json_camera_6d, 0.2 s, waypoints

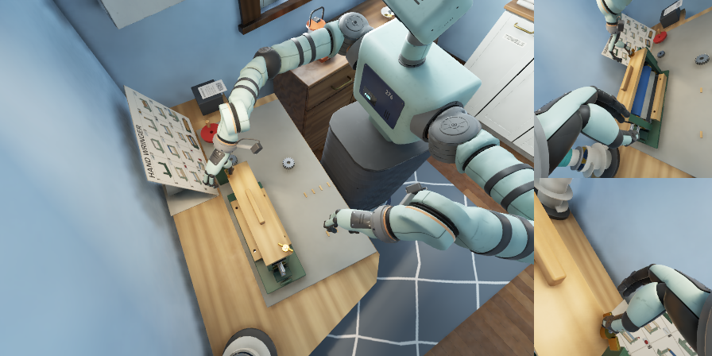R -132 1 737, 5 45 89, -73 63 -27, 44, tips 13 9 104, 18 66 105, 4 66 105. L 172 112 561, 6 45 89, 96 21 -17, 23, tips 13 -21 105, 17 -57 105, 4 -57 105. Base. Camera 875, -6 -45 -89
{"right": {"position": [-0.132, 0.001, 0.737], "rotation": [0.681, 0.636, -0.363, -0.730, 0.627, -0.272], "gripper": 0.044, "thumb": [0.013, 0.009, 0.104], "index": [0.018, 0.066, 0.105], "middle": [0.004, 0.066, 0.105]}, "left": {"position": [0.172, 0.112, 0.561], "rotation": [0.258, -0.868, 0.424, 0.965, 0.206, -0.165], "gripper": 0.023, "thumb": [0.013, -0.021, 0.105], "index": [0.017, -0.057, 0.105], "middle": [0.004, -0.057, 0.105]}, "base": [0.000, 0.000, 0.000]}

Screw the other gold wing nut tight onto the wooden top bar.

{"right": {"position": [-0.136, 0.007, 0.736], "rotation": [0.866, 0.423, -0.265, -0.497, 0.786, -0.369], "gripper": 0.024, "thumb": [0.014, 0.018, 0.104], "index": [0.018, 0.066, 0.105], "middle": [0.004, 0.066, 0.105]}, "left": {"position": [0.171, 0.112, 0.561], "rotation": [0.258, -0.868, 0.424, 0.965, 0.206, -0.166], "gripper": 0.023, "thumb": [0.013, -0.021, 0.105], "index": [0.017, -0.057, 0.105], "middle": [0.004, -0.057, 0.106]}, "base": [0.000, 0.000, 0.000]}
